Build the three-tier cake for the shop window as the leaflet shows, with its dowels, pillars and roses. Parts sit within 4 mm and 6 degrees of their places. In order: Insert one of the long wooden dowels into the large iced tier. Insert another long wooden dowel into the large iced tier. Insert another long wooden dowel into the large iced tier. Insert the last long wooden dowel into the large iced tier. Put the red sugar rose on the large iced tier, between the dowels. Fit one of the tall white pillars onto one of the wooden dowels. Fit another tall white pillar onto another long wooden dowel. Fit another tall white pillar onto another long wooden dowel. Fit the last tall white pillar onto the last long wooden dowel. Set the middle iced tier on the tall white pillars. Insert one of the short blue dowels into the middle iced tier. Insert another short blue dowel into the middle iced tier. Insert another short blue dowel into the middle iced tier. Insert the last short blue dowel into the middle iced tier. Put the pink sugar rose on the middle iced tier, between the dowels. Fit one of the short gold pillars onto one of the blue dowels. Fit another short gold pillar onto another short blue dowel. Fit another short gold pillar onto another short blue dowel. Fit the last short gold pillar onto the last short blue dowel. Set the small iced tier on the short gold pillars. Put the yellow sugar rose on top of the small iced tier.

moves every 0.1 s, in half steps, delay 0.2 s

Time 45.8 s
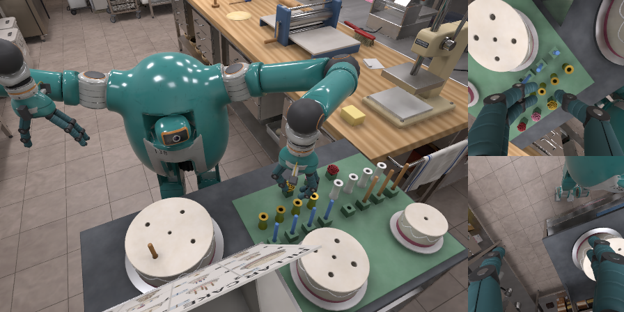C545 R377623387500600500600500508126t500425646i512574647m488574647e314591418 L538644362502600500406502535026t500522645i512479646m488479646e571598424

L601504534
L601504534
L600504535
L600506535501500498500
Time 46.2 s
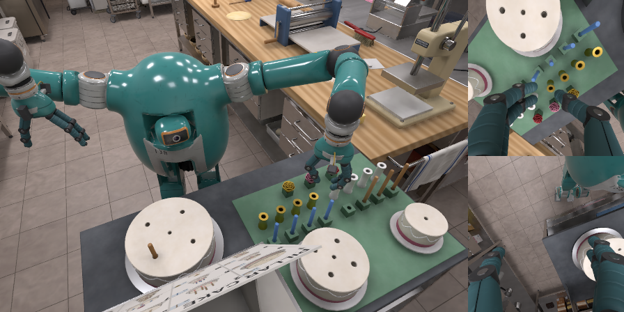C545 R377623388499600500600500508126t500425646i512574647m488574647e314591418 L562644370502600499406502535026t500522645i512479646m488479646e577598443

L599508533
L601508534
L593512531
L583516529
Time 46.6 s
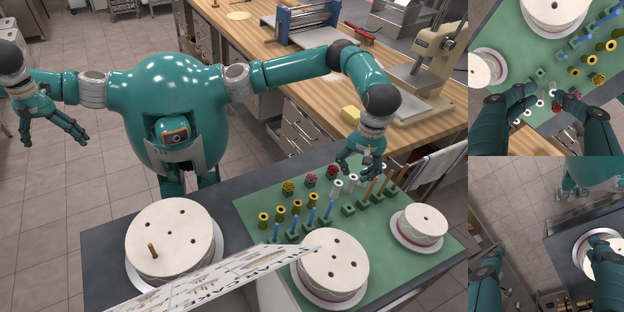C545 R377623388499600500600500508126t500425646i512574647m488574647e314591418 L584646378502600499406502535026t500522645i512479646m488479646e578598452

L558522521
L532526511
L513518505
hold
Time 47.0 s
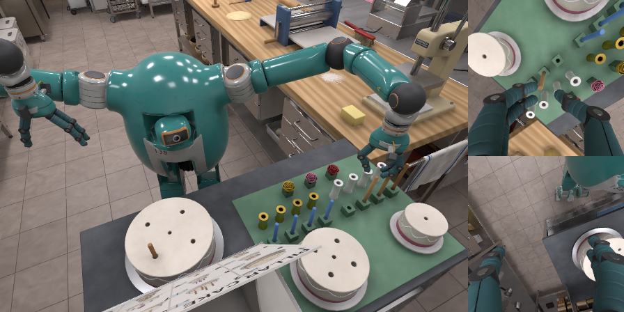C545 R377623388499600500600501508126t500425646i512574647m488574647e314591418 L598651383502600499406503535026t500522645i512479646m488479646e578599455

L500500500
hold
L500502500t500496500i500504500m500504500
L499516497t500495500
L500534496500502500500i500504500m500504500
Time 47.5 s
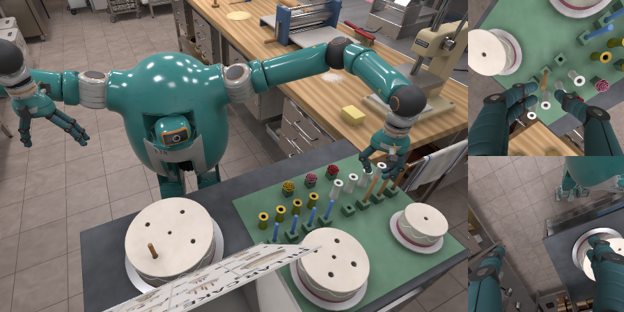C545 R377623388499600500600501508126t500425646i512574647m488574647e314591418 L598651383503600499406503535024t500521645i512480646m488480646e578599456

L500548496t500495500i500504500m500505500
L501554498t500495500i500504500
L500548500t500495500i500504500m500505500
L499538502t500495500i500505500m500505500
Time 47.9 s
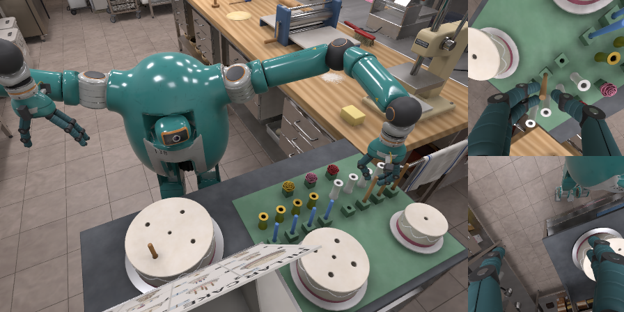C545 R377623387499600500600501508126t500425646i512574647m488574647e314591418 L598661382503600499407503535012t500515645i512485646m488485646e578600455

L499520502t500495500i500505500m500505500
Lt500495500i500505500m500505500
Lt500495500i500505500m500505500
Lt500501500i500505500m500505500
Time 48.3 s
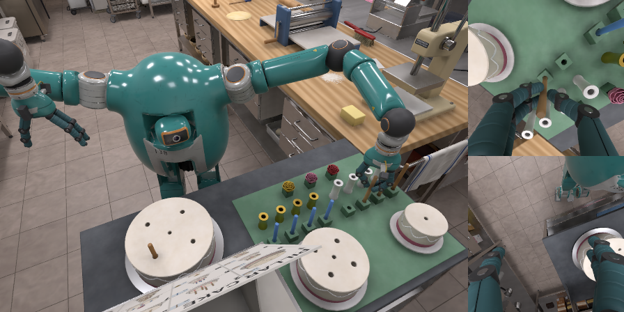C545 R377623388499600500600501508126t500425646i512574647m488574647e314591418 L598666382503600499406503535002t500509646i512490647m488491647e578600455

Lt500499500i500503500m500502500
Lt500496499i500502499m500502499
hold
Lt500495498m500502498
L501496498i500503499m500503499
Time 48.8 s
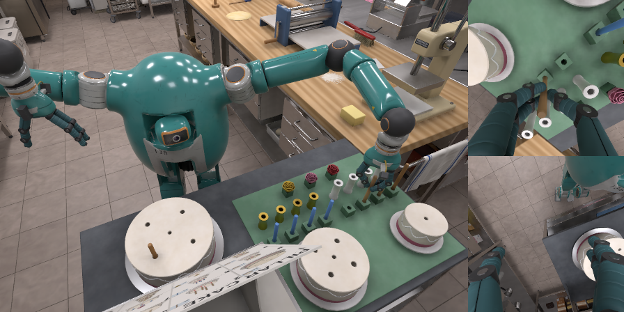C545 R377623388499600500600501508126t500425646i512574647m488574647e314591418 L598666382503600499406503535000t500508646i512492647m488492647e578600455

L501482498
L498464499
L496450499
L488448497
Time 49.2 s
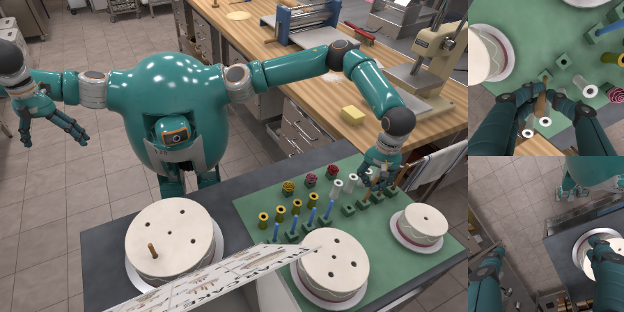C545 R377623387499600500600501508126t500425646i512574647m488574647e314591418 L598663382503600499407503535000t500507646i512491647m488493647e578600455

L462454493
L433462489
L412468482
L400470482
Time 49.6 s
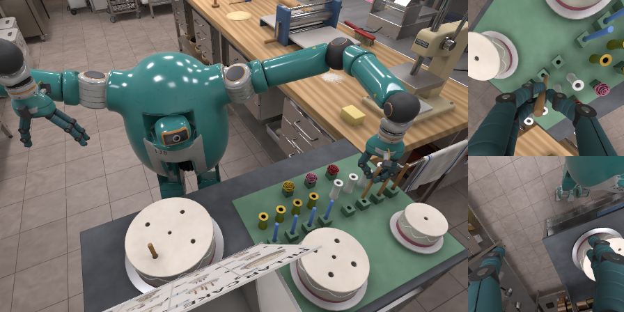C545 R377623388499600500600501508126t500425646i512574647m488574647e314591418 L592653381503600499407503535000t500507646i512491647m488494647e578599455

L397472483
L393474481
L393478481
L393482481
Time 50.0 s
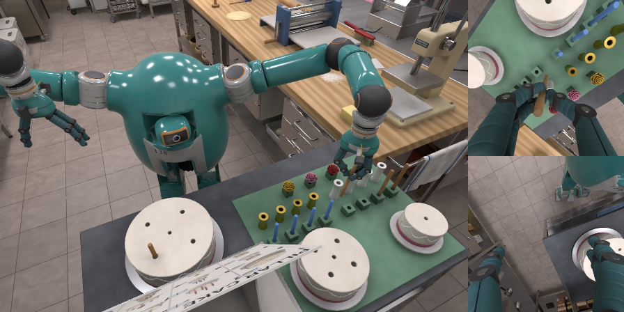C545 R377623388499600500600501508126t500425646i512574647m488574647e314591418 L574647378503600499407504536000t500507646i512491647m488494647e578598452

L392484481e494496446
L393484481
L393484483499500502500
L391486482
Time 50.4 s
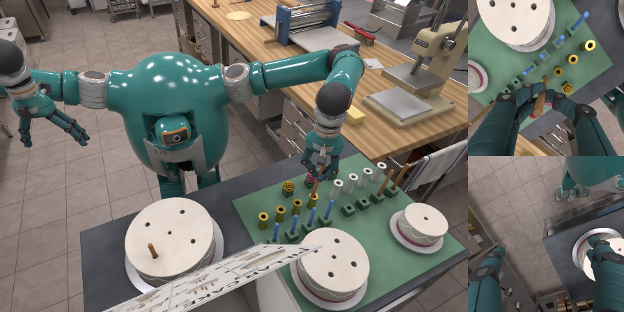C545 R377623387499600500600501508126t500425646i512574647m488574647e314591418 L547642373504600499407504536000t500507646i512491647m488494647e576598438

L393488481
L393488481
L393486481e456488422
L391486482e447484423
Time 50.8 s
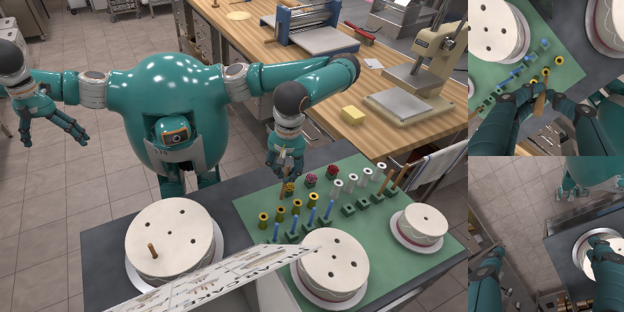C545 R377623388499600500600501508126t500425646i512574647m488574647e314591418 L523639370503600499407503536000t500507646i512491647m488494647e569598421

L393488483e442486425
L395490482
L393492481
L393490481
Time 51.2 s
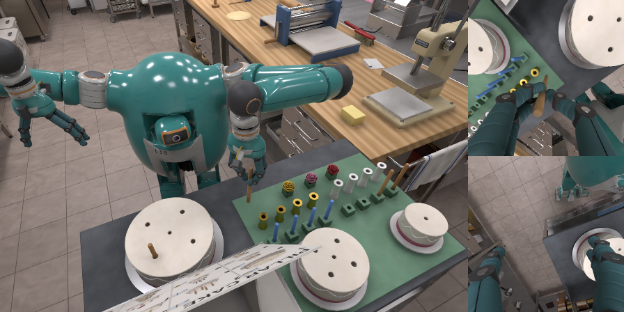C545 R377623388499600500600501508126t500425646i512574647m488574647e314591418 L499636366504600499407504536000t500507646i512491647m488494647e556595404

L391494482499500502500
L391498482
L393502481e412488456
L393504481e409488464
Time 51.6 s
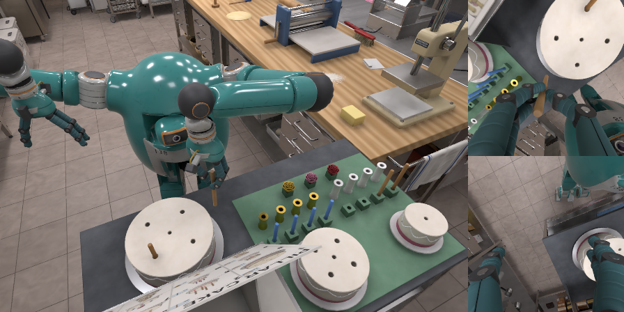C545 R377623387499600500600501508126t500425646i512574647m488574647e314591418 L479635362503600500407503536000t500507646i512491647m488494647e543593393

L393504481
L395508482
L397510483
L405512484
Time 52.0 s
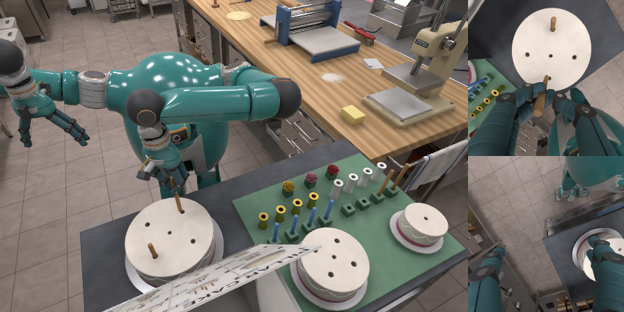C545 R377623388499600500600501508126t500425646i512574647m488574647e314591418 L455635358503600500407503536000t500507646i512491647m488494647e522591384

L432520488497500501500
L461522495
L484516498
hold
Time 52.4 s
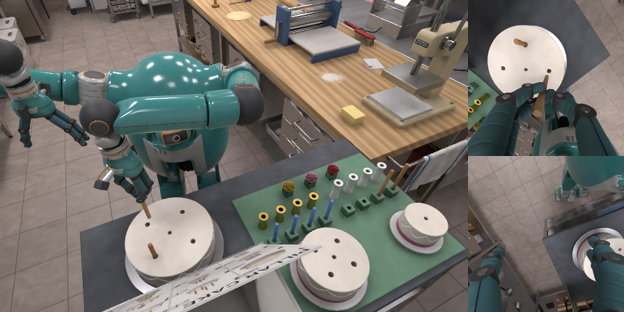C545 R377623387499600500600501508126t500425646i512574647m488574647e314591418 L434639355503600500407503536000t500507646i512491647m488494647e501593380

hold
hold
hold
hold
L502500501
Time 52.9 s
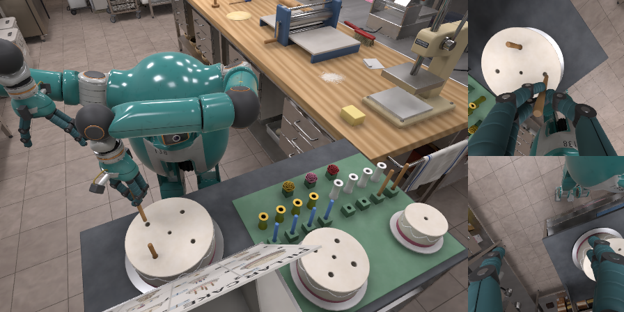C545 R377623388499600500600501508126t500425646i512574647m488574647e314591418 L433640354503600499407503536000t500507646i512491647m488494647e501594380

hold
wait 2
L500502500495500496500
L498504499492500493500
L498508499
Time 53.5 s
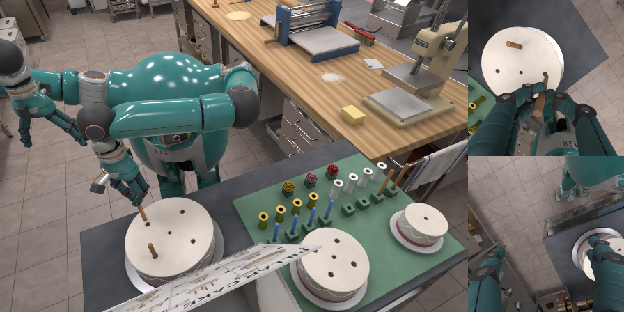C545 R377623388499600500600501508126t500425646i512574647m488574647e314591418 L433640355503600499407503536000t500507646i512491647m488494647e501594380

L500512500
L500516500
L500516500
L500518500
